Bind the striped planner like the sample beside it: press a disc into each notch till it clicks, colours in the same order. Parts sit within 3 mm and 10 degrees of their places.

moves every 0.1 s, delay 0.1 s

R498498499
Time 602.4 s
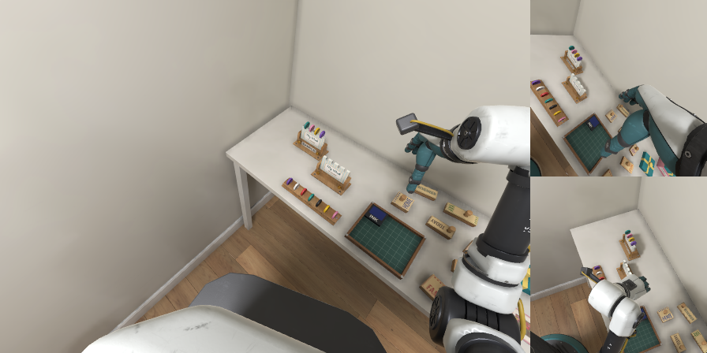C554 R580603332500600500535500594096t515488623i521606624m504606625r487607622l472604602e581613258 E520554

hold
Ri501500500r500489501l500498501
Ri502500500m501500500r500458494l502476507
R499499500i502500500m502500500r502437467l506446496
Rm502500500r503451448l507440468
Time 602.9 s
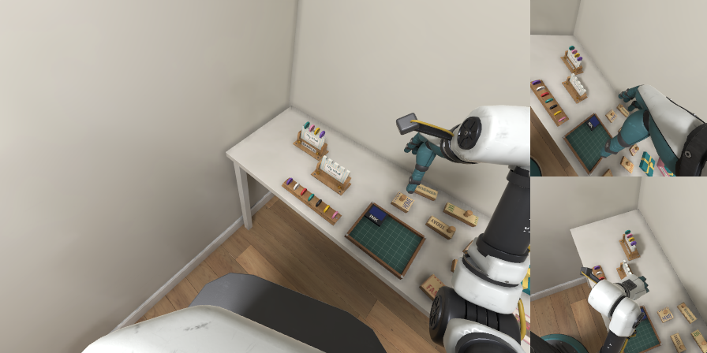C554 R580603332500600500535500594096t515488623i523605624m505606625r489549601l476561605e581613258 E520554

Rl505463455
Rl501490466
Rl500500486
Rr500500495l500501494
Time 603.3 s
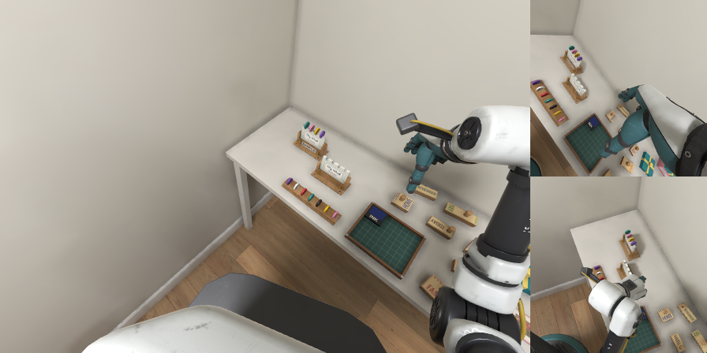C554 R580603332500600500535500594096t515488623i523606624m506606625r490540571l478538563e581613258 E520554

B500500504
Rr500500498 B500500515
Rr500500499 B500500530
B500500543
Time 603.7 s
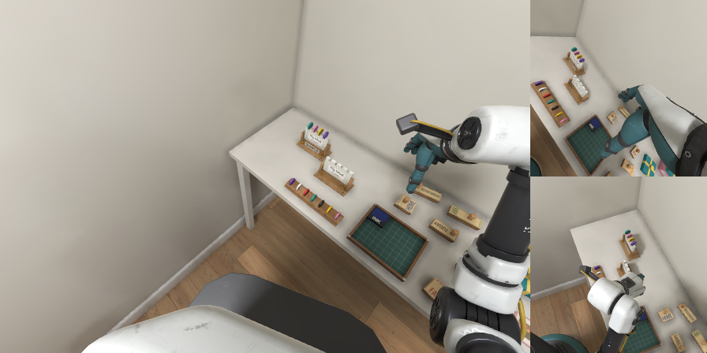C554 R580603332500600500535500594096t515488623i523606624m506606625r490540567l479539560e581613258 E520554

B500500556
B500500565
B500500570
B500500574
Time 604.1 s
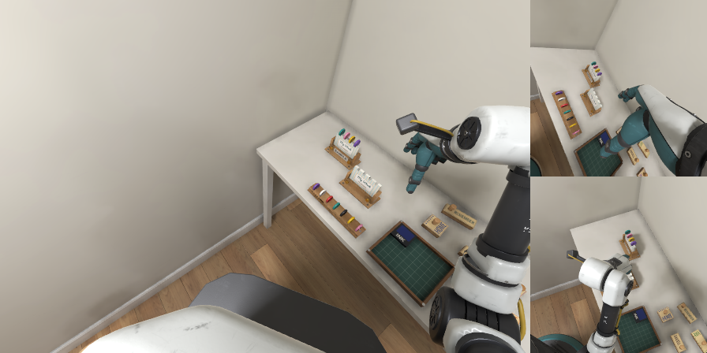C554 R580603332500600500535500594096t515488623i523606624m506606625r490540566l479539560e581613256 E520554

B500500573
B500500570
B500500563
B500500553
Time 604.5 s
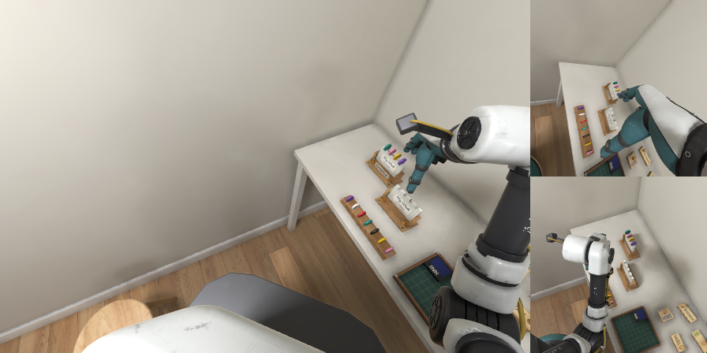C554 R580603332500600500535500594096t515488623i523606624m506606625r490540566l479539560e581613256 E520554

B500500541
B500500527
B500500512
hold
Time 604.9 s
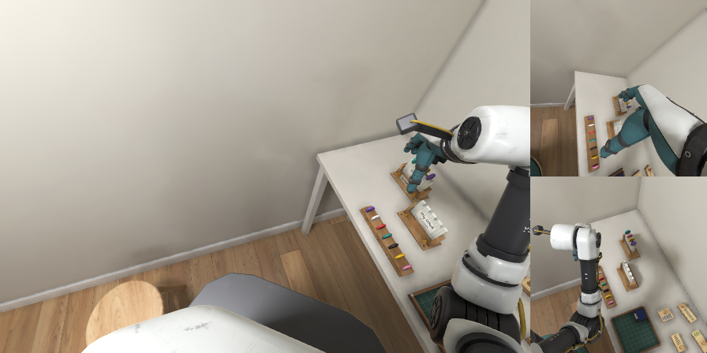C554 R580603332500600500535500594096t515488623i523606624m506606625r490540566l479539560e581613258 E520554

hold
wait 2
R498498500
hold
hold
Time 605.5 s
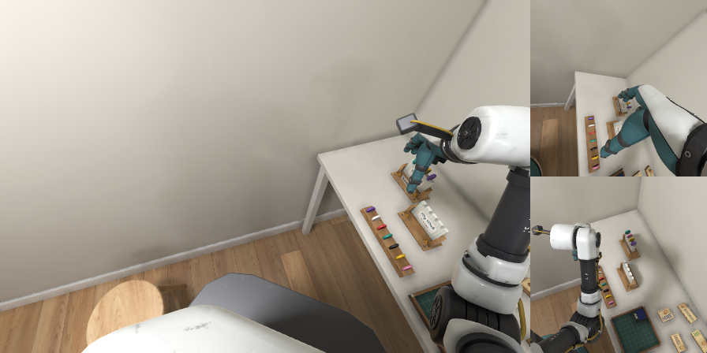C554 R580603332500600500535500594096t515488623i523606624m506606625r490540566l479539560e581613258 E520554

E493500
E471500
E439500
E406500
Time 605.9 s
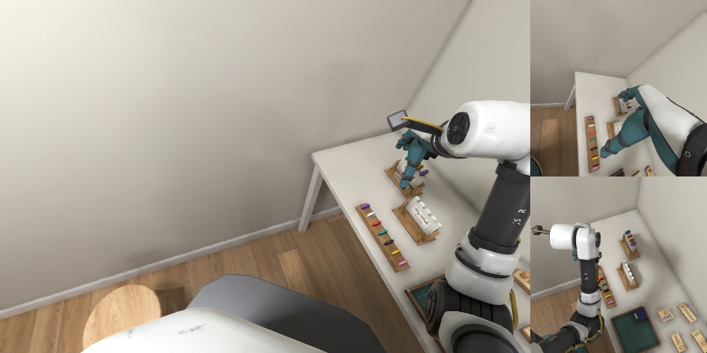C554 R569603340500600500525500597096t515488623i523606624m506606625r490540566l479539560e578613266 E515554

E384500
E379500
E393500
E423500
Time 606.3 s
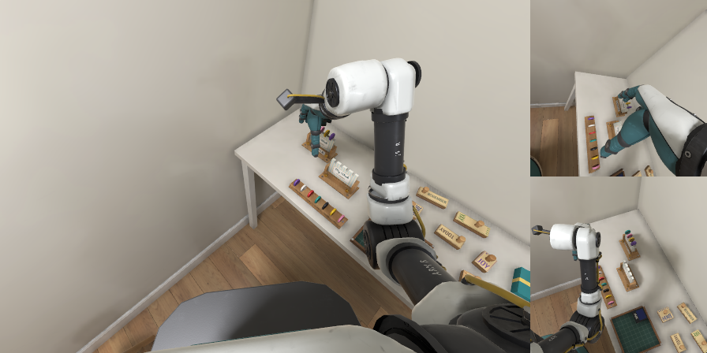C554 R511603360500600500477500597096t515488623i523606624m506606625r490540566l479539560e553613299 E487554

hold
hold
hold
hold
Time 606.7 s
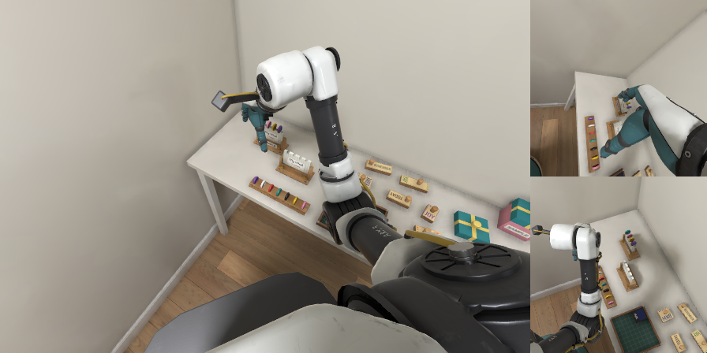C554 R492603361500600500463500593096t515488623i523606624m506606625r490540566l479539560e542613306 E478554

hold
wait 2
R496501502498505505500t500511501i500485501m500488500
R491504506496510510500
R487507510494516515500t500513501i500488500m500488500
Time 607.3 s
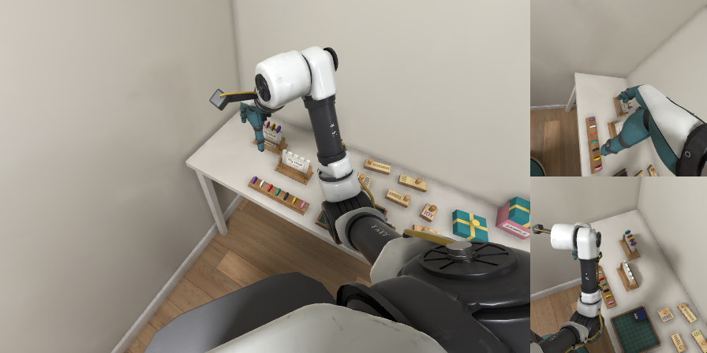C554 R489604362491600496471501596080t515498624i523591625m506595625r490540566l479539560e542613306 E478554

R485508512492520519500t500512500i501489500m500488500
R483509515488525524500t500512500i501488500m500488500
R482511517486529528500t500511500i500488500m500488500
R483512519484532529500t500511500i500488500m500488500
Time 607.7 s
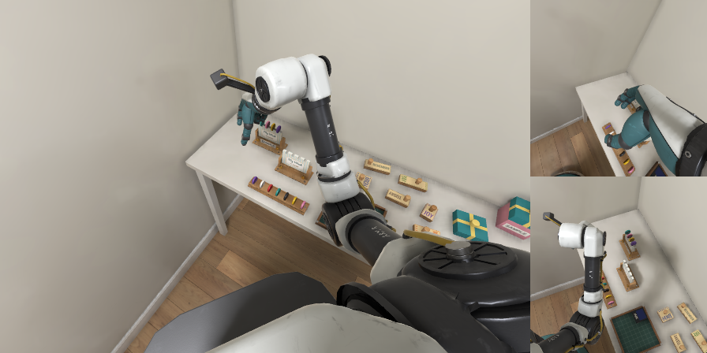C554 R482607368461591490500511599055t515511624i524579626m506582625r490540566l479539560e543614305 E478554

R486512519483532528500t500510500i500488500m500488500
R488510519483533528500t500510500i500487500m500488500
R491511518482533527500t500510500i500494500m500488500
R493511517481533527500t500510500i500495500m500494500
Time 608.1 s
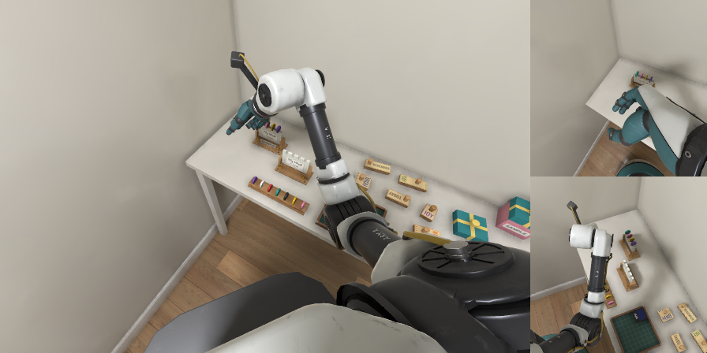C554 R476612377423564498535544582025t515525625i524564626m506565626r490540566l479539560e544615304 E478554

R496512517480533526500t500500499m500499500
R498513517479533525500t500505499i499495499m500497499r500501499l500500499
R500514516478533524500t500504500i500499500m500498500r500501500
R502515515478533524500t500506499i499497499m500497499r500500499
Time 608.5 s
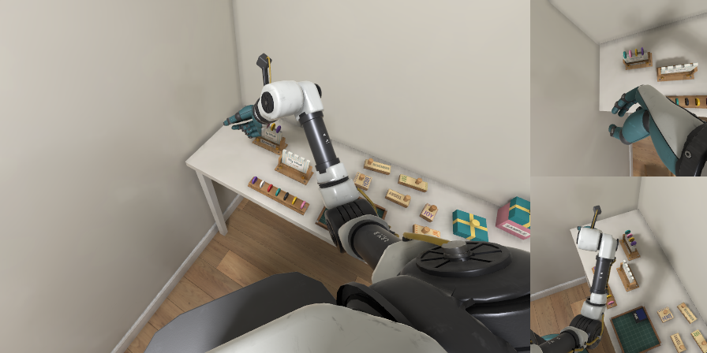C554 R475617385410537522543578545017t515530624i524561625m506563625r490540566l478539559e544616302 E478554

R504516514478533524500t501512497i499495498m500494498r500500497l501501498
R507517513477533523500t500500501i500502500m501500500r500500501l501500501
R508518511476533522500t500497501i501504501m500502501r500500501l500500501
R509519509476533522500
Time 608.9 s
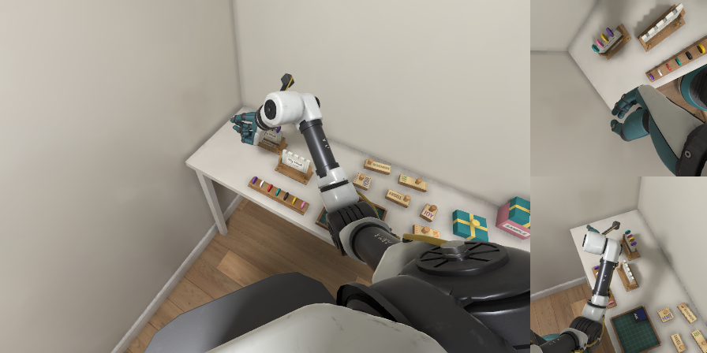C554 R477623391416523549529596506013t515533624i523561625m507561625r490540566l479539559e545617301 E478554

R509520508476533521500
R510521506476534521500
R510520504476533520500
R510522501475533520500
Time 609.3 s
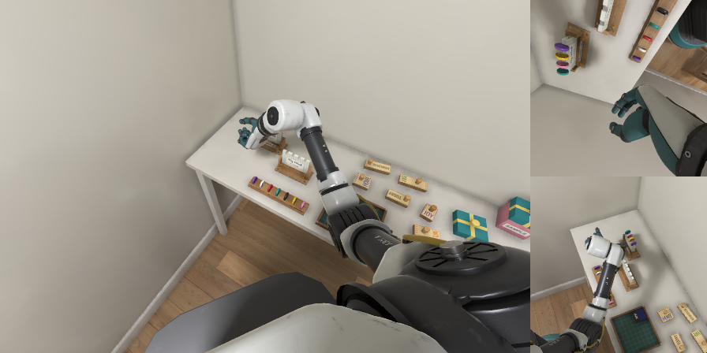C554 R482632395439522576494594467016t515531624i524562625m506562625r490540566l478539559e545618300 E478554

R510521500475533520500
R510522497474533519500
R510521496474534519500
R508521493474534519500
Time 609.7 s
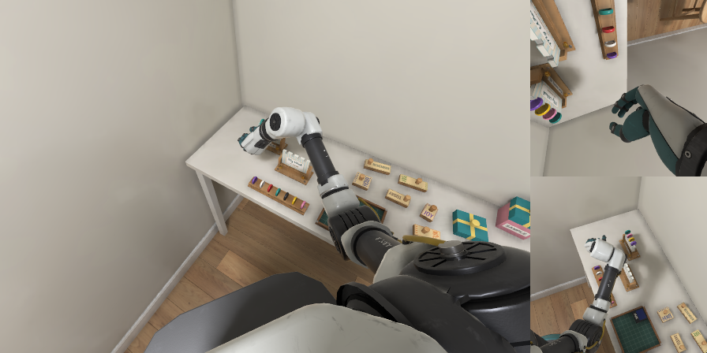C554 R488642396469539587451572450016t515531624i524562625m506562625r490540566l478539559e546618299 E478554

R507520492474534518500
R505519490474533518500
R504516489474533518500
R503515488474534517500
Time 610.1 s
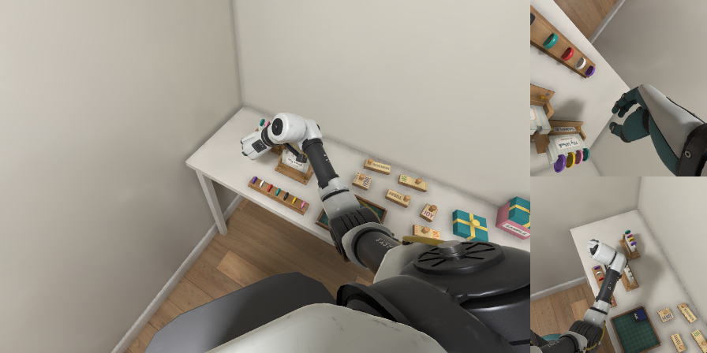C554 R491651392494565576416538461016t515531624i524562625m506562625r490540566l478539559e546619299 E478554

R502514488473534517500
R499512487473534517500
R498510487473534517500
R496506487474534516500
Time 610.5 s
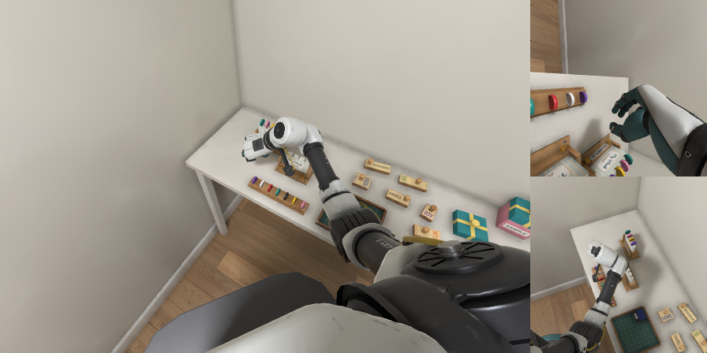C554 R492658386506589546400508497016t515531624i524562625m506562625r490540566l478539559e546619298 E478554

R495505488475533515500
R495502489477530514500
R495500491480527512500
R495498494484522510500
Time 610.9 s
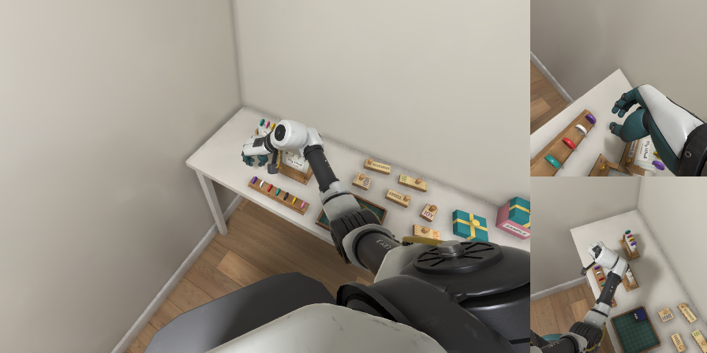C554 R490660381500599514408495538016t515531624i524562625m506562625r490540566l478539559e547619298 E478554

R495497496488516507500
R497498497494509504500
hold
R499498498500500500500
